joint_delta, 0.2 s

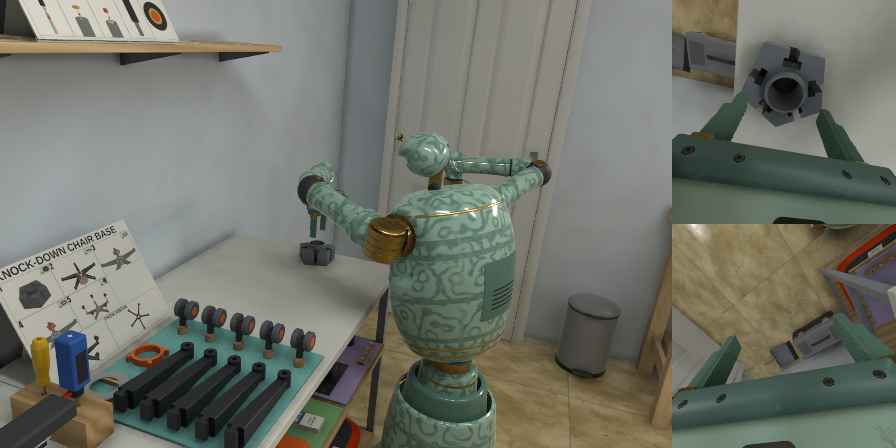R joints 61 113 -36 133 142 -105 60, 328 -429 161, 0 -1 -100, 0 100 -1, 110. L joints 118 0 -105 59 139 -102 111, 605 -11 113, 0 1 -100, -39 92 1, 82. Torso joints 188. Base. Camera -707 1353 791, 63 -70 -32, -73 -68 7

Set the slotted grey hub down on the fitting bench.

L480502495506476521495500 B500500500
